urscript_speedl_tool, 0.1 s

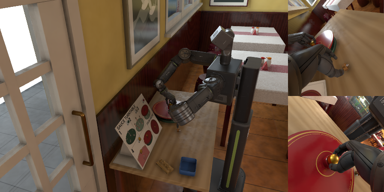R 180 903 1525, -1 100 0, 98 1 -19, 25, tips 13 20 104, 20 58 105, 5 57 105, -8 34 51, -17 33 47. L 211 931 1297, 0 100 0, -28 0 -96, 24, tips 12 -14 105, 13 -65 105, 5 -37 62, -8 -34 56, -18 -33 50. Base. Camera 994, -1 47 88, 100 3 0

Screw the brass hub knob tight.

speedl(in_tool([0.000, 0.000, 0.000, -0.02, -0.05, 2.23]), a=5) # right
rq_move(222) # right
set_thumb([0.000, 0.000, 0.000]) # right
set_index([0.000, 0.000, 0.000]) # right
set_middle([0.000, 0.000, 0.000]) # right
set_ring([0.000, 0.000, 0.000]) # right
set_little([0.000, 0.000, 0.000]) # right
speedl(in_tool([0.000, 0.000, 0.000, 0.00, 0.00, 0.00]), a=5) # left
rq_move(178) # left
set_thumb([0.000, 0.000, 0.000]) # left
set_index([0.000, 0.000, 0.000]) # left
set_middle([0.000, 0.000, 0.000]) # left
set_ring([0.000, 0.000, 0.000]) # left
set_little([0.000, 0.000, 0.000]) # left
set_base([0.000, 0.000, 0.00])
